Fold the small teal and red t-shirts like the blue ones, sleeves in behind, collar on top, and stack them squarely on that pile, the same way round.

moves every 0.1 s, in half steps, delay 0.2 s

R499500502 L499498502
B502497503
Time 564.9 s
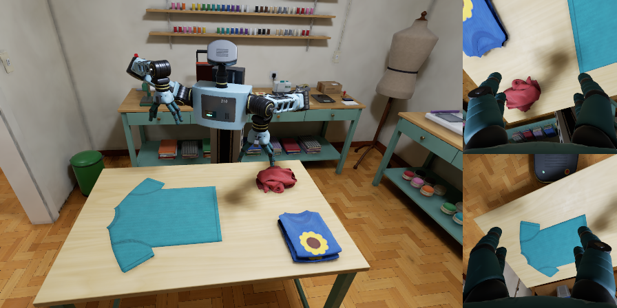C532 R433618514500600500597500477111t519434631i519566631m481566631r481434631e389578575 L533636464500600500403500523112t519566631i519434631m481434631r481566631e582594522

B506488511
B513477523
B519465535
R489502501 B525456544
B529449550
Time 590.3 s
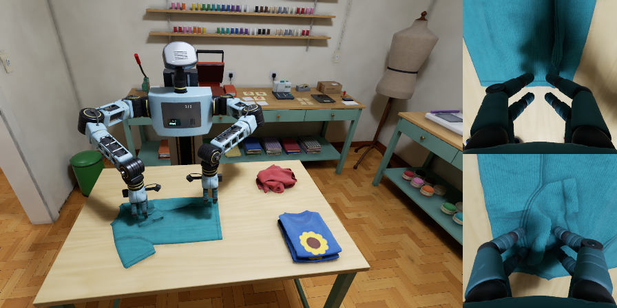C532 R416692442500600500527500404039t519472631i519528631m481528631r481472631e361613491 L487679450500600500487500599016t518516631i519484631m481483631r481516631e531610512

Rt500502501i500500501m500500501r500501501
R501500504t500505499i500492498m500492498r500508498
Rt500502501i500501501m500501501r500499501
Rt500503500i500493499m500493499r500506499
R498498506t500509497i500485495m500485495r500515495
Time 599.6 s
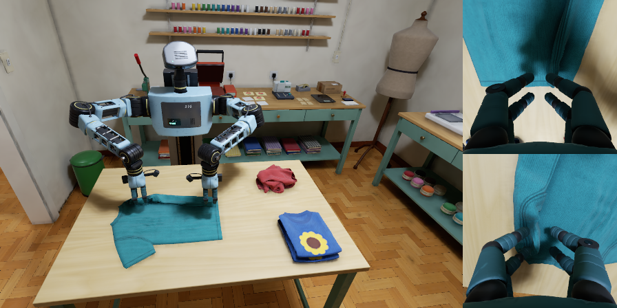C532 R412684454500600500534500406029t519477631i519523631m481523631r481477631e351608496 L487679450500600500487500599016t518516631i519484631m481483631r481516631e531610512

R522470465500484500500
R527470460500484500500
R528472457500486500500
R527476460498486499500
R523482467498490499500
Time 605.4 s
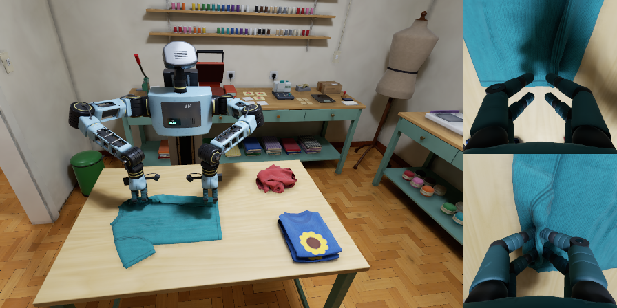C532 R411690458500600500522500402000t518490629i519506627m481509628r481493628e350609496 L487679450500600500487500599016t518516631i519484631m481483631r481516631e531610512

R499470510
R498464514
R499464516
R498468518500502500500
R498474520500504500500
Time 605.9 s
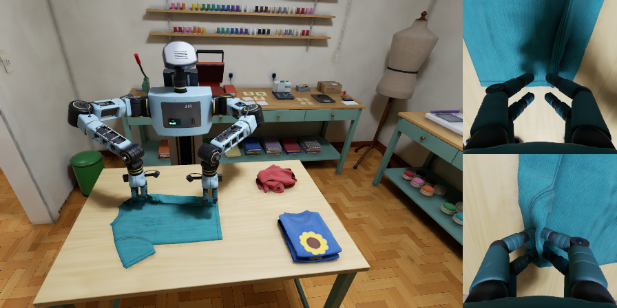C532 R411686459500600500522500402000t518490629i519506627m481509628r481493628e349608498 L487679450500600500487500599016t518516631i519484631m481483631r481516631e531610512

R497480524500508500500
R496484526500510500500
R497488529500510500500
R498490527500510500500
R497492522
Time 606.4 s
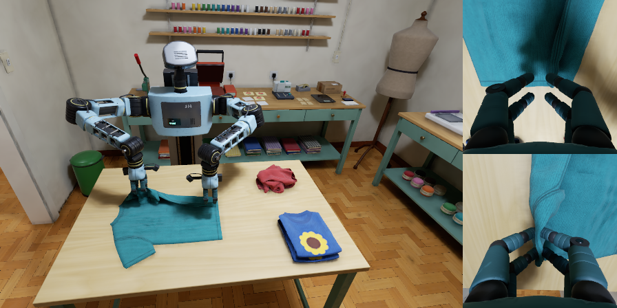C532 R410681463500600500518500402000t518490629i519506627m481509628r481493628e346606500 L487679450500600500487500599016t518516631i519484631m481483631r481516631e531610512

R497496518502506501500
hold
R500500506
hold
hold
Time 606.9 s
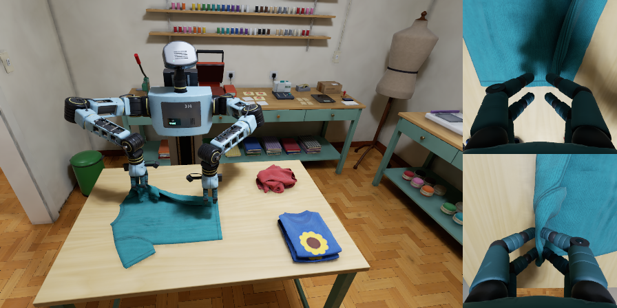C532 R410679467500600500513500401000t518490629i519506627m481509628r481493628e344605501 L487679450500600500487500599016t518516631i519484631m481483631r481516631e531610512

hold
R501498503497500501500
R499498502494498500500
R500498500488498498500
R500498500482496498500e493492508
R501498498475496499500
R501496496469496499500
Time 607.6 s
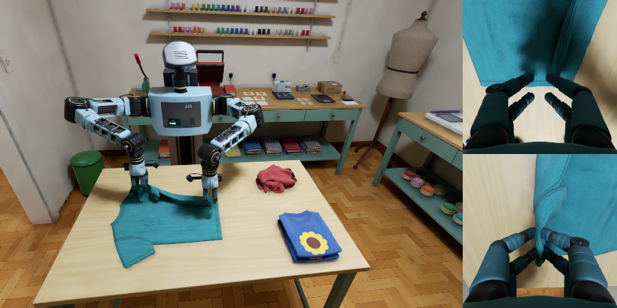C532 R410679467500600497514497401000t518490629i519506627m481509628r481493628e343605502 L487679450500600500487500599016t518516631i519484631m481483631r481516631e531610512

R502496494463494497500
R502498494459494496500
R504498495456492494500i500470479
R504500495456492494500
R504500495455492496500
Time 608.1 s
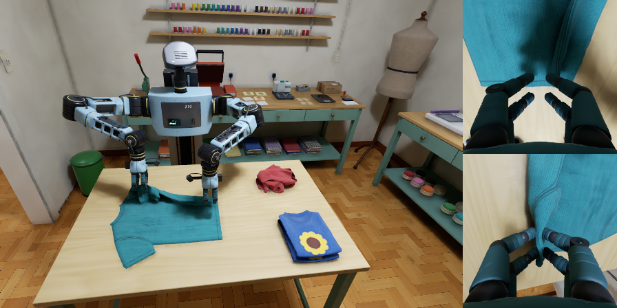C532 R410679465502597475517475405000t518490629i519506627m481509629r481493628e340604505 L487679450500600500487500599016t518516631i519484631m481483631r481516631e531610512

R502500494457494497500m500467477
R502500494459494498500
R502500492461494496500e486530504
R502504492465494497500
R502506492467496498500
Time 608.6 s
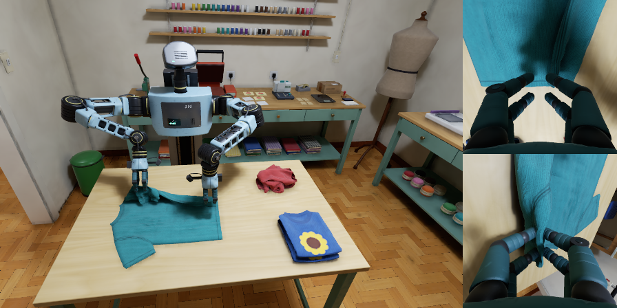C532 R410679463506584447520447418000t518490629i519507628m481510629r481493628e337607507 L487679450500600500487500599016t518516631i519484631m481483631r481516631e531610512

R503510490468496501500e498534493
R505512491470496501500e500540492
R505512491473496500500e500538494
R502512492473496500500i500469478e501542496
R502512494477496499500e501536498
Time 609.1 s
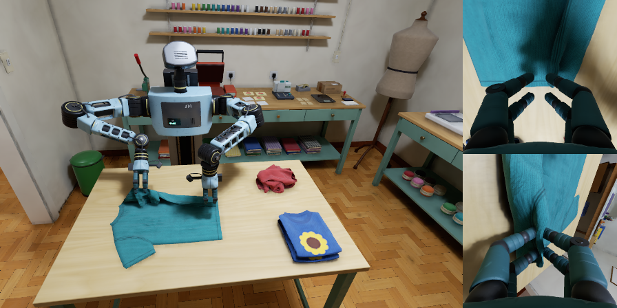C532 R411680460509569429523429434000t518490628i519507628m481510629r481494628e336614506 L487679450500600500487500599016t518516631i519484631m481483631r481516631e531610511

R501510496481498500500e499532497
R501508498487498500500
R501504498491498501500
hold
hold
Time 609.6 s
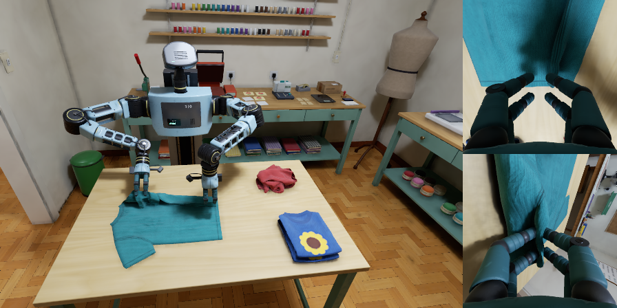C532 R412683458510558419524420446000t519490628i519507628m481510629r481494628e336621506 L487679450500600500487500599016t518516631i519484631m481483631r481516631e531610512

R501500503498500499500
hold
hold
hold
hold
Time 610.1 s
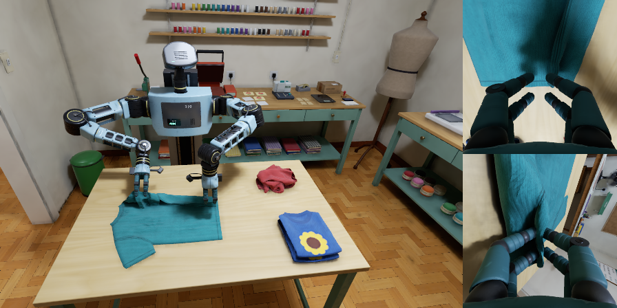C532 R412683458511556418525418448000t519490628i519507628m481510629r481494628e336622506 L487679450500600500487500599016t518516631i519484631m481483631r481516631e531610512

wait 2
R500500500502500501500
R501504498504500501500
R501506496506500500500
R502510494506500500500
R502510494508500500500
R501512496512500502500
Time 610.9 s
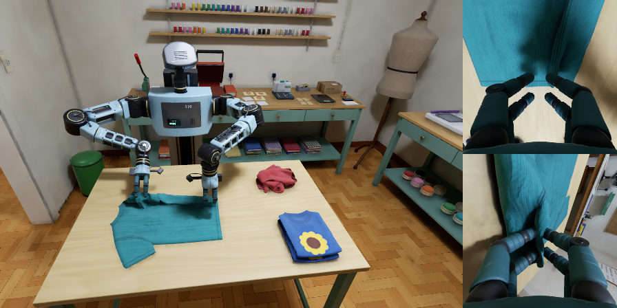C532 R412684457511558419525420446000t519490628i519507628m481510629r481494628e336622506 L487679450500600500487500599016t518516631i519484631m481483631r481516631e531610512

R501512498516500503500
R501512498524500503500
R500512500534500506500
R501512498540500506500
R502510501542500507500
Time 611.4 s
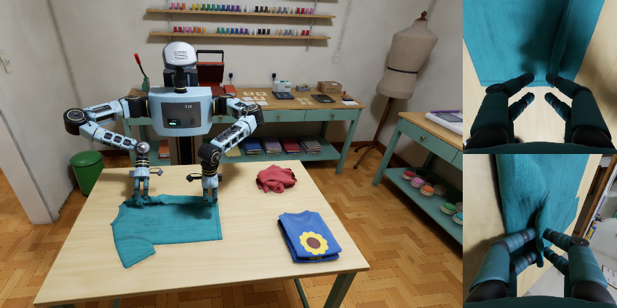C532 R412687456510567426526427437000t519490628i519507628m481510629r481494628e336621505 L487679450500600500487500599016t518516631i519484631m481483631r481516631e531610512

R502510501541500504500e516476488
R502506501534500504500
R502506501527500502500
R502504501518500502500
hold
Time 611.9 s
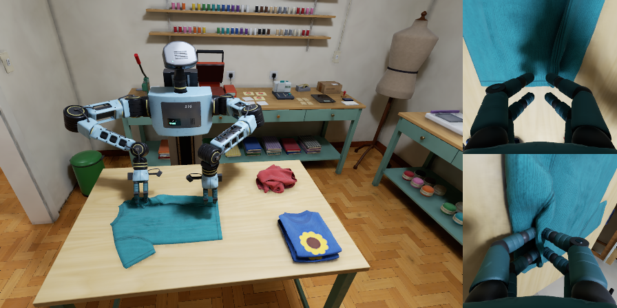C532 R412690456507585448528448419000t519490629i519507628m481510629r481494628e339616503 L487679450500600500487500599016t518516631i519484631m481483631r481516631e531610512

hold
hold
hold
R500500500506498502500
R500502500511496504500
R501506498519494506500
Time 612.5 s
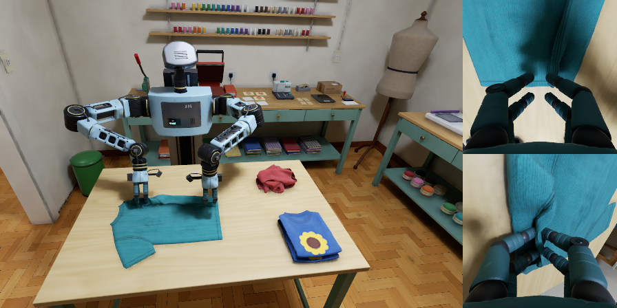C532 R412690456506588453528454416000t519490629i519506628m481510629r481494628e340615503 L487679450500600500487500599016t518516631i519484631m481483631r481516631e531610512

R503508499525494506500
R503508499529494507500t500522487
R503508499529494507500
R503508499525494506500
R503506499520494504500t500522488r500530479
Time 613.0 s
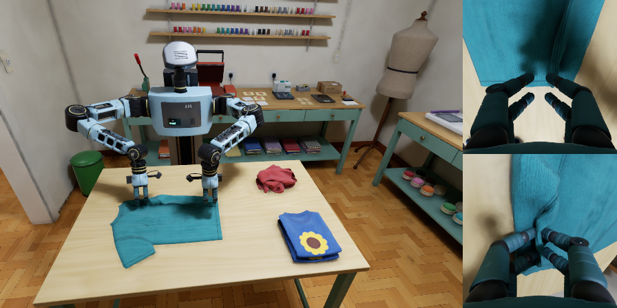C532 R412692456504595468533468411000t519490629i519506628m481510629r481494628e342614501 L487679450500600500487500599016t518516631i519484631m481483631r481516631e531610512

R503506497514496502500t500516492i500477486m500474485r500523486
R502506494t500504499i500495498m500491497r500505498
R502504492510500503500t500495502i500508503m500505502r500492503
R502504492514500502500t500491502i500513503m500509502r500487503e523498486
R503504490520500504500t500490502i500514503m500510501r500486503
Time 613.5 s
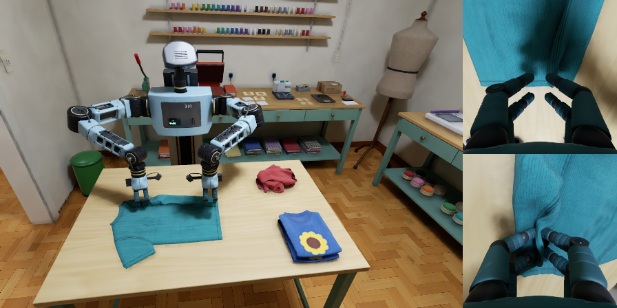C532 R412693455503598480537480409001t519490629i519507628m481510630r481493628e345614498 L487679450500600500487500599016t518516631i519484631m481483631r481516631e531610511

R502504492522500505500t500487503i500513502m500509501r500487502
R502504494523500505500t500488502i500506500m500505500r500489501
R501504496522500505500t500486502i500504500m500504500r500489501
R501504496516500503500t500488502r500491501
R503504497t500488501i500503500m500504500r500491500
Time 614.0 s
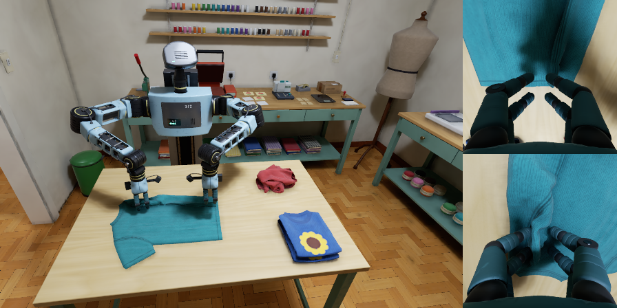C532 R413693454501600495537495407026t518480630i519522631m481521631r481478631e350614496 L487679450500600500487500599016t518516631i519484631m481483631r481516631e531610512

R503504497r500493500
R501502496t500492500i500504500m500505500r500493499
R501502496
R501502496t500494500i500505500m500505500r500495500
R501502496t500496500r500497500
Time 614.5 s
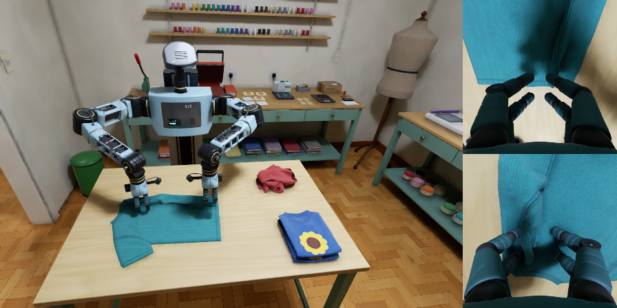C532 R414693452500600501537501407042t518468631i519526631m481526631r481468631e353615494 L487679450500600500487500599016t518516631i519484631m481483631r481516631e531610512

R501502496t500495500i500498500m500497500r500497500
R501502496t500499500i500498500m500498500r500499500
R501502496t500501500i500502500m500503500r500501500
R502502494i500507500m500507500
R502502494t500499500i500509500m500509500r500499500
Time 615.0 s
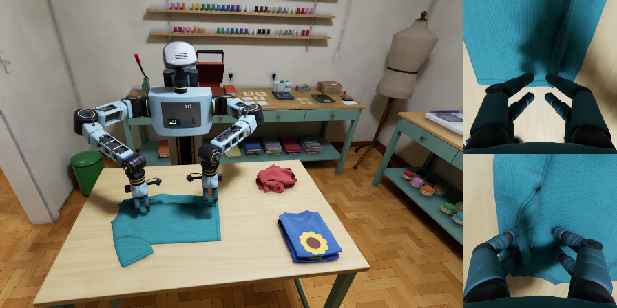C532 R414693451500600501537501407047t518464631i519527631m481527631r481464631e354615493 L487679450500600500487500599016t518516631i519484631m481483631r481516631e531610512

R502502494t500499500
R502502494t500497500i500507500m500507500r500496500
R502502494
R502502494t500496500i500505500m500505500r500495500
R502502494r500495501
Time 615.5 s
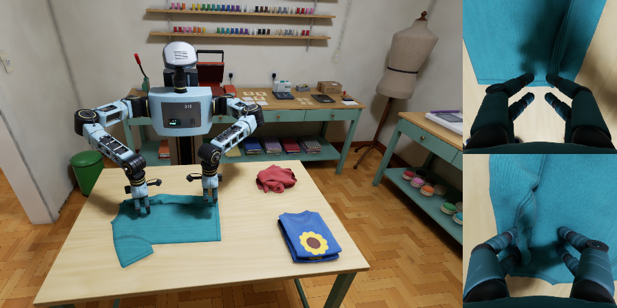C532 R415693450500600501537501407059t518461631i519537631m481537631r481462631e355616493 L487679450500600500487500599016t518516631i519484631m481483631r481516631e531610512

R502502494t500497501
hold
Rt500500501i500501500m500501500r500499500
Rt500501500i500498500m500498500
Rt500508499i500487499m500488499r500512499
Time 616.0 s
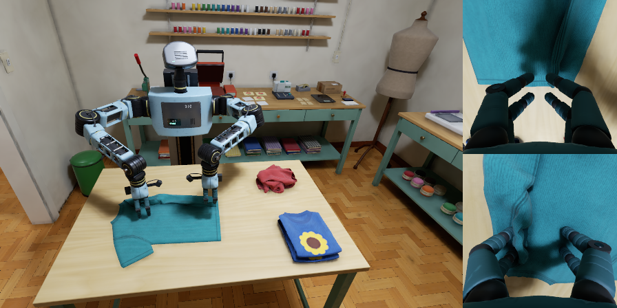C532 R415693449500600501537501407068t518456631i519540631m481540631r481456632e356616492 L487679450500600500487500599016t518516631i519484631m481483631r481516631e531610512

Rt500516498i500476496m500477496r500523497
Rt500520497i500472494m500472494r500529495
Rt500516498i500481496m500481496r500520496
Rt500510499i500491498m500490498r500511498
Ri500498501m500498501r500502500
Rt500502501i500502502m500501502r500499502
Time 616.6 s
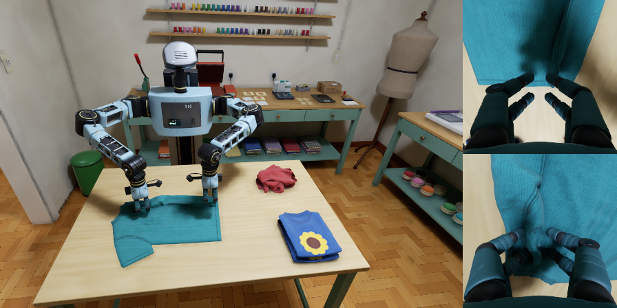C532 R415693449500600501537501407024t518475629i519515627m481516627r481481628e356616492 L487679450500600500487500599016t518516631i519484631m481483631r481516631e531610512

Ri500503503m500503503r500497502
Rt500500501i500503502m500503502r500497502
Rt500500501
Ri500502501m500502501r500497501
hold
Ri500502501m500502501
Rr500498501
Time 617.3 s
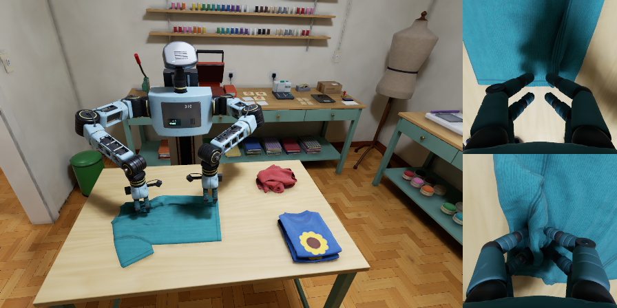C532 R415693449500600500537500407022t518478630i519517630m481517630r481480630e356616492 L487679450500600500487500599016t518516631i519484631m481483631r481516631e531610512

Rt500499501
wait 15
R499498502m500501500r500499500 Lt500504500i500496500m500496500r500504500
R499496504t500497501i500505501m500505501r500496501 L501500504
R499492504t500493501i500511501m500510501r500492501 L500500508m500497500
R499490504t500492500i500512500m500512500r500491500 L498500512
R499488504t500492500i500510500m500509500 L499502516
R501488504 L498502518
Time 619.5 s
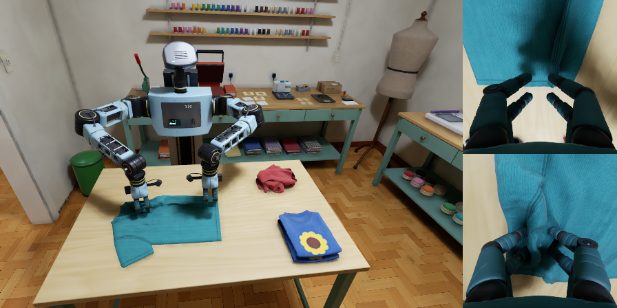C532 R415692449500600500537500407032t518475631i519523631m481523631r481475631e356616493 L487679450500600500487500599024t518520631i519480631m481480631r481519631e531610512

R501488503t500498500 L497504522
R501486503i500501500 L497504524
R499478502t500501500 L497504524
R499470502 L499502525
R499462502e499478504 L497502524
